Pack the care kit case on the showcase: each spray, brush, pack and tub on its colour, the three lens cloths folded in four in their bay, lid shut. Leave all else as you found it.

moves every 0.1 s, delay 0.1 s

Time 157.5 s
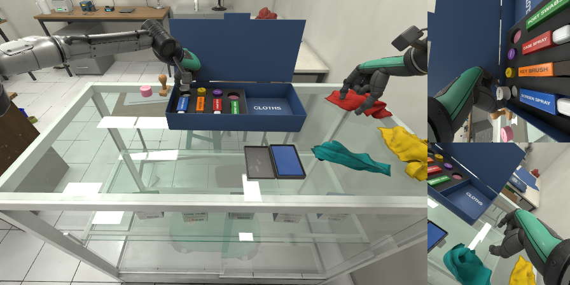C546 R588571358487599498486500599032t515514625i515580625m507543574r490540566l479539559e627529255 L475585403468587538424500435018t515476625i515431625m506455563r490457556l478458551e424528302 E500544

hold
hold
hold
L500500500
L501501500500500499500
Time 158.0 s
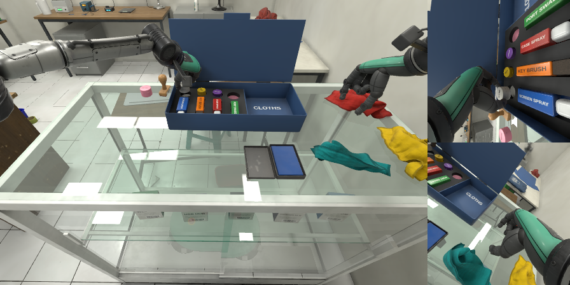C546 R588571358487599498486500599032t515514625i515580625m507543574r490540566l479539559e627529255 L475585403468587538424500435018t515476625i515431625m506455563r490457556l478458551e424528302 E500544

L501503500
L501504500501500499500
L501505500501500499500
L501505500
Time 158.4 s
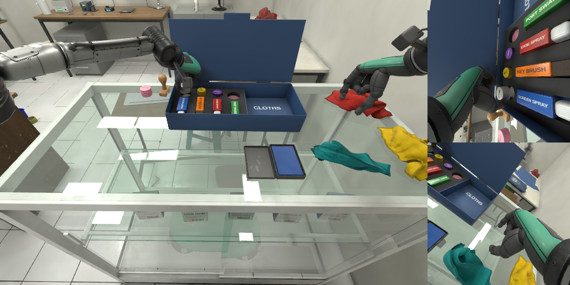C546 R588571358487599498486500599032t515514625i515580625m507543574r490540566l479539559e627529255 L475586403469587539424501435018t515476625i515431625m506455563r490457556l478458551e424529302 E500544

L500504500
L500504499
L500505499
L500505500
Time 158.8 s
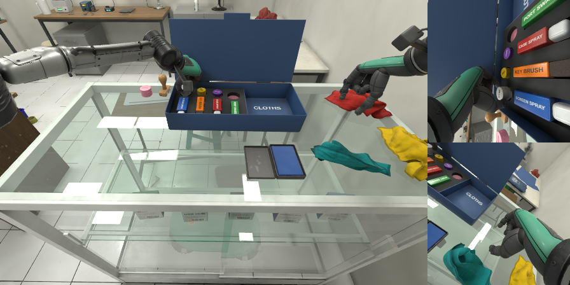C546 R588571358487599498486500599032t515514625i515580625m507543574r490540566l479539559e627529255 L476588403469587539424502435018t515476625i515431625m506455563r490457556l478458551e424530302 E500544

L500504500
L500502500
hold
hold
